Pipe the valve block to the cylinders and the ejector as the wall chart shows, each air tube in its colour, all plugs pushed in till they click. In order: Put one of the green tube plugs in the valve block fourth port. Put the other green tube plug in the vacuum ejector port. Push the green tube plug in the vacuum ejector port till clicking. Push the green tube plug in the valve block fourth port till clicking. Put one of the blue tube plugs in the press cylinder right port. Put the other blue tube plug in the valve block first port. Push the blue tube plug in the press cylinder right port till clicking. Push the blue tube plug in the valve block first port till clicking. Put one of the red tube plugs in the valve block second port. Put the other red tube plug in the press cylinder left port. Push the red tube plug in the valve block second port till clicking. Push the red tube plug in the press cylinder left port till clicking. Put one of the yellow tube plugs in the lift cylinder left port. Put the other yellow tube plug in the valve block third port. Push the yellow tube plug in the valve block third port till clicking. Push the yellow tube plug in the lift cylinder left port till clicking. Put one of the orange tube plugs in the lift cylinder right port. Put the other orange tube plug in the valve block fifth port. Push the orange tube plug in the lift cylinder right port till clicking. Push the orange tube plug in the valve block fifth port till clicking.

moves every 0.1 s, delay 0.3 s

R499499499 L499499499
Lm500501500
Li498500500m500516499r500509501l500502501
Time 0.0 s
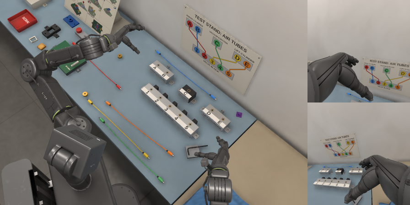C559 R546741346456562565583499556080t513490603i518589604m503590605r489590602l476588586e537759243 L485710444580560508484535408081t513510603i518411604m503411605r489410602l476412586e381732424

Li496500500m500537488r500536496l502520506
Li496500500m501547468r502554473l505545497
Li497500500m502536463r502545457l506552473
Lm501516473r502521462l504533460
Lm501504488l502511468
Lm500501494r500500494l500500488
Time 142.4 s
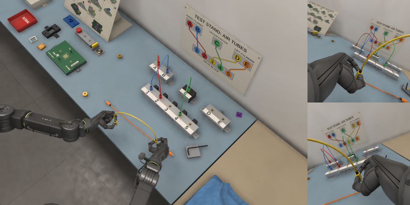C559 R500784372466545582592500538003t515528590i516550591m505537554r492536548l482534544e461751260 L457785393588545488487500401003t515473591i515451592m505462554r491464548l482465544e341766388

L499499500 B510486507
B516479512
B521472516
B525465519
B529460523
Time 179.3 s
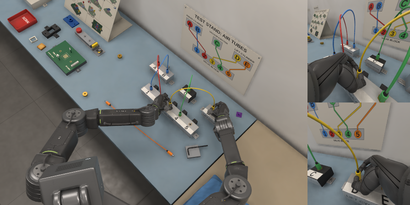C559 R567797418455573552573497568001t517529591i516549591m505537553r491536547l481535543e565746307 L518796423568571517523502403002t517472590i515451591m506463553r491464548l482465543e419761380

L501505497
R497503498 L502504498
R498504498
L501503499
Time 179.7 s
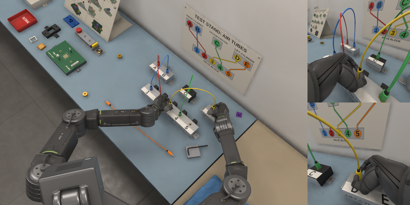C559 R567798418455573552573496568000t518530590i515549592m505537553r491536547l481535543e564746307 L518797423568571517523502403002t519471590i515451591m506463553r491464547l482465543e419762380

L500502498
Lt498479486i505522483r500499500
hold
hold
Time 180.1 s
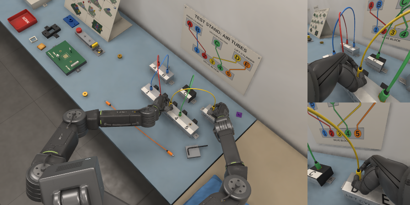C559 R567798418456573552573496568000t518530590i515549592m505537552r491536547l481535543e564746307 L518798423568571518523502403001t519471590i515451592m506463552r491464547l482465543e419762379

R499501498t499516490i504483489 L500501499t499484490i504518488
R499498498t499506497i501493497 L499498499t500494497i501507497
R499492498499500501500t500499500i500500501 L499493499499500501500t501500500i500499500
R499487497499500502500t500499500i500501500 L500488498498500501500t501502500
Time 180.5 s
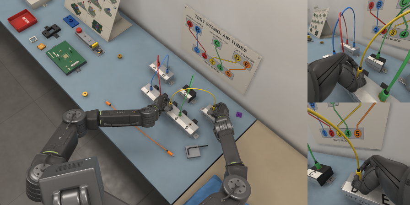C559 R567798418456573552573496568000t518530590i515549592m505537552r491536547l481535543e564746307 L518798423568571517523502403001t518471591i515451592m506463552r491464547l482465543e419762379

R498483497499500502500t500498500i500502500 L500485498498500502500t501502500i500498500
R498483497499500502500i500502499 L499484498498500502500t500503500i499498500
R498488497t500495499i500505499m500500502r500499501l500499501 Lt499505500i499495500m500500502r500501501l500501501
Rt498496500m500500505r500500503 L499494499t497504500m500501505r500502503
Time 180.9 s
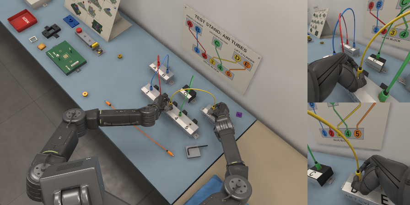C559 R567797417455573551573498568003t518528591i515550593m505537552r491536547l481535543e565745306 L518796422568572517522501403003t519472591i515450592m506463552r491464547l482465543e419761380

Rt497497500i499503500r500499504l500499503 Lt497502500m500500506r500503504l500502504
Rm500500505r500497504l501498503 Lt497500500i500499499m500500505r500501505l500501503
Rm500500505r500498505l501499504 Li500500499m500500505l501501505
Lr500500502
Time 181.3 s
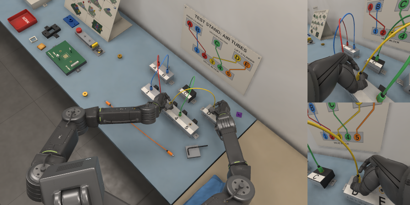C559 R567793417454573550573500568008t518525590i515555591m505537554r491536548l481535544e566743306 L518793422566573515522500403010t518476591i514445592m506463554r492465548l482465543e419759381

Rt499500500m500499503l500500502 Lt499500500r500500502l501501503e502496501
Rm500500501r500500502 L501498500m500500501
Rm500500501l500500501 L502497501r500500502l500500501
hold
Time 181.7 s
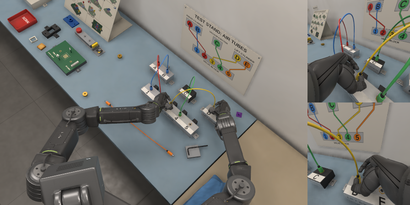C559 R567793417454573550573500568010t515524591i514556592m505537561r491534554l482533548e566743306 L518793422566573515522500403010t515476591i514445591m506463561r492466553l482467548e419759381

Rl501500501 L501499500
hold
Lt500497500i500503500
Lt500495500i501505500
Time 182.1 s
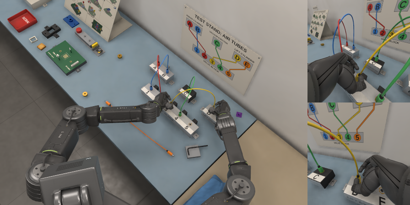C559 R567793417454573550573500568010t514524591i514556592m505537562r491534555l482533549e566743306 L519792423566573515522500403010t514476591i514445591m506463562r492466555l482467550e420758381

hold
Li501505500
Li500505500
Li500505500
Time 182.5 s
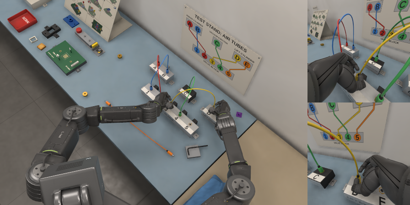C559 R567793417454573550573500568010t514524591i514556592m505537562r491534556l482533550e566743306 L519792423566573515522500403005t514473591i515448592m506463562r492466555l482467550e420758381

Lt500498500i500505500
Lt500496500i501505500
Lt500500499i500501499
Lt501496497i501504497m500500499r500500499l500500499
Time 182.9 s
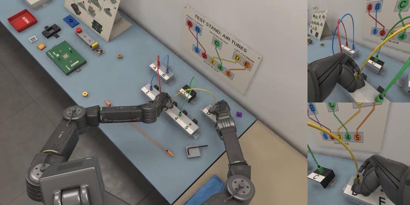C559 R567793417454573550573500568010t514524591i514556592m505537562r491534556l482533550e566743306 L519792423566573515522500403000t515471591i515453592m506463562r492466555l482467550e420758381

Lt501494497i501506497m500500497r500500497l500500498
Ll501500498
Li501505498m500500497l501500498
Lm500500497r500500498l501500498
